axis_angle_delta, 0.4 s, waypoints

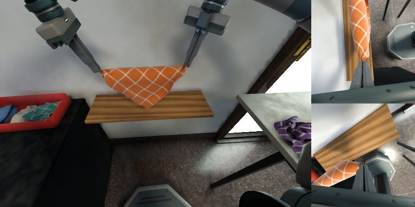R 549 -180 311, -6 24 -97, -64 -75 -14, 2. L 546 178 311, 15 -24 -96, -99 -3 -14, 3. Base. Head -6 46. Camera 135 -8 522, 69 -7 -72, -10 -100 0

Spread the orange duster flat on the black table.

right position: 0.0 0.0 0.0; rotation: -0.80 -0.60 -0.02 0.1; gripper: 0.0
left position: 0.0 0.0 0.0; gripper: 0.5
base: 0.4 1.1 13.0
